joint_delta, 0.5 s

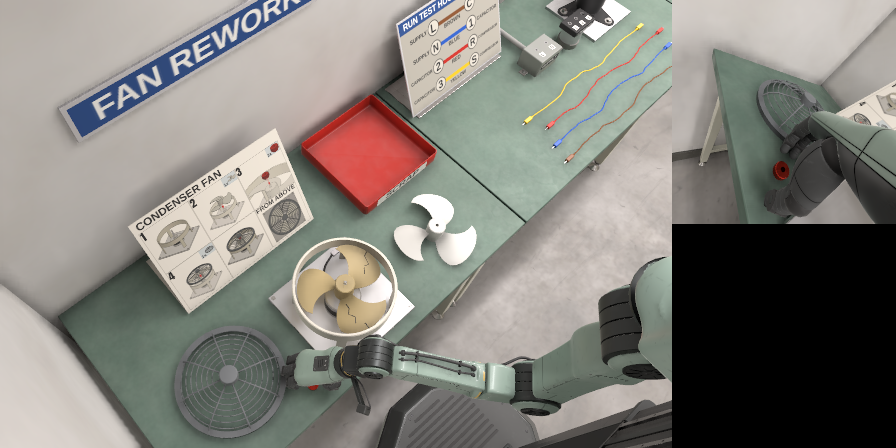R joints -41 -4 105 2 -65 -3, 420 334 7, 0 0 -100, 71 70 0, 64, tips 19 15 149, 27 97 150, 5 99 150, -16 97 146. Torso joints 771. Base. Camera 204 535 1406, 33 -33 -89, -64 -77 5

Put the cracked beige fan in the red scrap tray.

R486513586465401558498t500500500i500498500m500497500r500500500 B500500500
